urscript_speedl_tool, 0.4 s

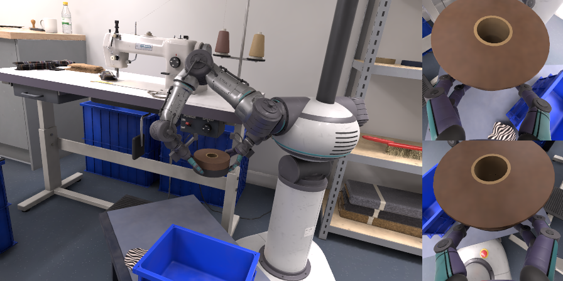R 88 403 893, -65 73 -21, -31 0 95, 62, tips 0 -35 96, 8 46 94, -8 32 97. L -7 401 855, 62 74 27, 40 0 -92, 62, tips 0 34 96, 8 -46 94, -8 -32 97. Camera 673, 3 34 94, 100 -9 0

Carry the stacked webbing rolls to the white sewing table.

speedl(in_tool([0.073, -0.001, -0.078, 0.00, 0.00, 0.00]), a=5) # right
rq_move(109) # right
set_thumb([0.000, -0.005, 0.000]) # right
set_index([0.000, 0.000, 0.000]) # right
set_middle([0.000, 0.002, 0.000]) # right
speedl(in_tool([0.075, 0.000, -0.077, 0.00, 0.00, 0.00]), a=5) # left
rq_move(112) # left
set_thumb([0.000, 0.003, 0.000]) # left
set_index([0.000, -0.003, 0.000]) # left
set_middle([0.000, -0.003, 0.000]) # left
